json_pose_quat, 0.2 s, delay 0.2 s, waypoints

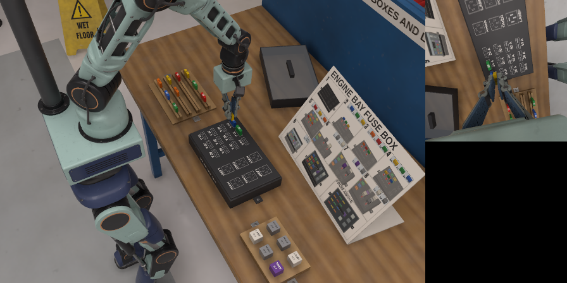R 400 -52 131, 0 0 -100, -100 -1 0, 8. Base. Camera -72 -873 1156, 28 56 -78, 89 -45 -1
{"arm": {"position": [0.400, -0.052, 0.131], "rotation": [0.000, -0.710, 0.704, 0.003], "gripper": 0.008}, "base": [0.000, 0.000, 0.000]}

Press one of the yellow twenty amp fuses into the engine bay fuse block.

{"arm": {"position": [0.413, -0.115, 0.111], "rotation": [0.000, -0.710, 0.704, -0.002], "gripper": 0.000}}
